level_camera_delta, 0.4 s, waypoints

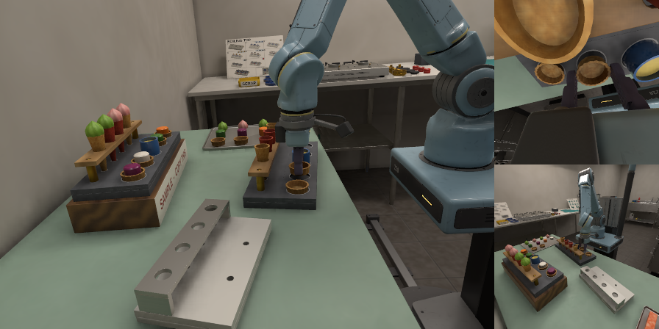R 85 273 650, 0 100 0, 20 0 98, 45. Base. Camera 1186, -3 37 93, 100 8 0

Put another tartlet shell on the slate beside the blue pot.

R503506499500500500499
